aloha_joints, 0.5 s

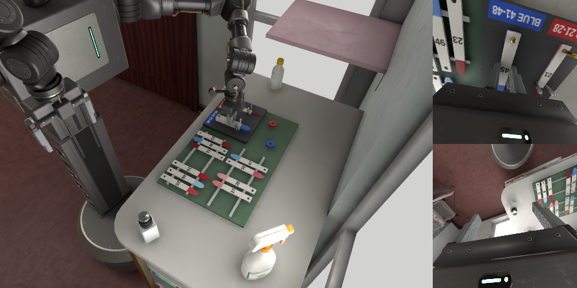R joints 133 28 -94 138 -70 37 -154, 340 -161 404, 0 0 -100, 0 100 0, 110. L joints 79 59 -106 109 -68 -14 148, 423 402 54, 0 0 -100, -16 99 0, 20. Torso joints 901. Base. Camera 908 -328 952, -39 51 -77, 78 63 2
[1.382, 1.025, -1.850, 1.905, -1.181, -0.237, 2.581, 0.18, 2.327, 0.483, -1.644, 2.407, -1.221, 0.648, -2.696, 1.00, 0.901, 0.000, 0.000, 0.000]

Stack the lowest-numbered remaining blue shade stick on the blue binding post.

[1.424, 1.038, -1.833, 1.948, -1.234, -0.213, 2.591, 0.32, 2.327, 0.484, -1.644, 2.407, -1.221, 0.649, -2.696, 1.00, 0.901, 0.000, 0.000, 0.000]
